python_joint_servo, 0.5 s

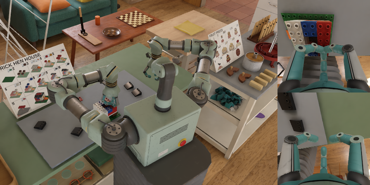R joints 110 56 -109 106 -112 102 -41, 468 -319 949, 0 0 -100, -54 -84 0, 32, tips 0 -24 132, 21 12 133, -21 12 132. L joints 92 18 -89 112 -124 109 9, 414 15 924, 3 -1 -100, 63 -77 3, 0, tips 0 6 131, 5 -3 131, -6 -4 130. Torso joints 316. Base. Camera -549 553 1965, 61 -46 -65, -56 -83 6
right.servo_j([1.914, 0.978, -1.903, 1.851, -1.951, 1.781, -0.715])
right.gripper.move(0.032)
right.move_thumb(0.000, -0.024, 0.132)
right.move_index(0.021, 0.012, 0.133)
right.move_middle(-0.021, 0.012, 0.132)
left.servo_j([1.614, 0.309, -1.556, 1.963, -2.172, 1.910, 0.155])
left.gripper.move(0.000)
left.move_thumb(0.000, 0.006, 0.131)
left.move_index(0.005, -0.003, 0.131)
left.move_middle(-0.006, -0.004, 0.130)
torso.move(0.316)
base.move(0.000, 0.000, 0.000)

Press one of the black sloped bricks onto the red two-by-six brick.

right.servo_j([1.918, 0.982, -1.902, 1.860, -1.952, 1.783, -0.710])
left.servo_j([1.645, 0.308, -1.540, 1.965, -2.147, 1.928, 0.148])
left.gripper.move(0.003)
left.move_thumb(0.000, -0.003, 0.123)
left.move_index(-0.009, 0.005, 0.118)
left.move_middle(0.009, 0.004, 0.118)
